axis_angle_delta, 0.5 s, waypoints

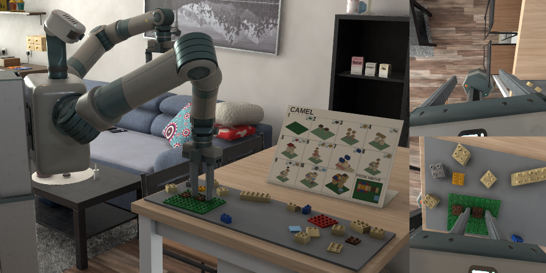R 438 -297 925, 0 0 -100, 48 -88 0, 46. L 518 268 1204, 0 0 -100, 58 -82 0, 128. Base. Camera -225 -1763 1546, 40 88 -26, 91 -41 1

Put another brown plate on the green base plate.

right position: 0.0 -0.1 0.2; rotation: -0.41 -0.91 0.01 0.4; gripper: 2.1
left position: 0.0 0.0 0.0; rotation: -0.97 -0.25 0.03 0.1
base: 0.0 0.0 0.0
